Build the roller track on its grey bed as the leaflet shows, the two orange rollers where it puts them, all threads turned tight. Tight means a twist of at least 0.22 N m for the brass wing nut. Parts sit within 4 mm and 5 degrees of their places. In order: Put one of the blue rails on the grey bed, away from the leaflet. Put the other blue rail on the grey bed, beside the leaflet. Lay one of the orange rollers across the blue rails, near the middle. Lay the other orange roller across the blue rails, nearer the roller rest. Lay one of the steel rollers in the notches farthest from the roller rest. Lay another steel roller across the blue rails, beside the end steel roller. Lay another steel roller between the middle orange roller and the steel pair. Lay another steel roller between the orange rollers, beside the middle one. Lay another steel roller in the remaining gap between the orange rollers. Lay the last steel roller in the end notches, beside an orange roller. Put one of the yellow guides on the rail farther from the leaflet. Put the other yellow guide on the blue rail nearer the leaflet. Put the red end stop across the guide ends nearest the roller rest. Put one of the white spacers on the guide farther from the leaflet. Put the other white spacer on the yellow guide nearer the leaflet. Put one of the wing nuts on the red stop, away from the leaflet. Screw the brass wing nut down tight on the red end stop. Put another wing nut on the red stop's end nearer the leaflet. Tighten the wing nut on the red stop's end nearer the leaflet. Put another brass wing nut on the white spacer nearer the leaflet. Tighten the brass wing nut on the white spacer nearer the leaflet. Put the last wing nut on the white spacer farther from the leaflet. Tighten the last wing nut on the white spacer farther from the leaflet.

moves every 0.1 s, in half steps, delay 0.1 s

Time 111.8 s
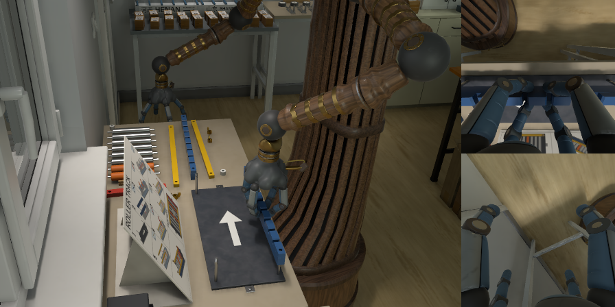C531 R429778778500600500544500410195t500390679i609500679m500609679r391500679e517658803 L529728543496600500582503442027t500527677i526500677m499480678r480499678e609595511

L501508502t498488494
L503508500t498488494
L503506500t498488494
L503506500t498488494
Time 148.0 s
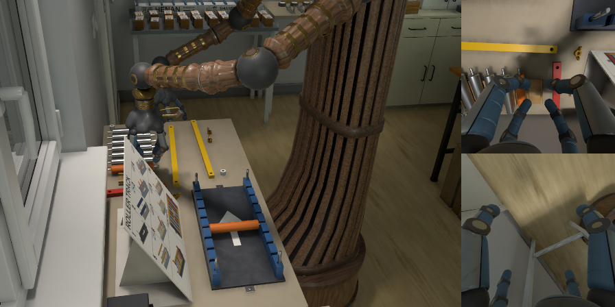C531 R428779778500600500544500410195t500390679i609500679m500609679r391500679e518658803 L435721607501600500582499443049t500534679i534500679m500466679r466500679e521621551

L442512540501500502500
L458512527
L472512519500500503500
L480514513
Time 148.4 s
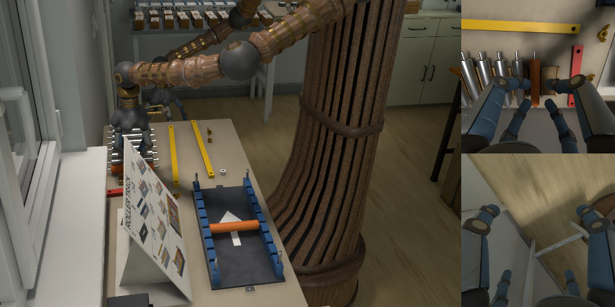C531 R428779778500600500544500410195t500390679i609500679m500609679r391500679e518658803 L423724616501600500582499443049t500534679i534500679m500466679r466500679e511622566

L489510506
L498504501
hold
hold
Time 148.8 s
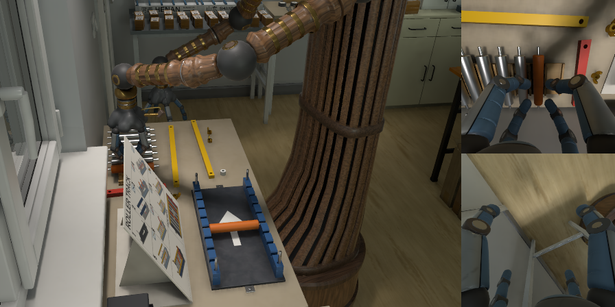C531 R429779778500600500544500410195t500390679i609500679m500609679r391500679e518658803 L421727617500600500582500443049t500534679i534500679m500466679r466500679e509623570

L503498498
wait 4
L504498499
hold
hold
hold
L503512498i498500500m500502500r501500500
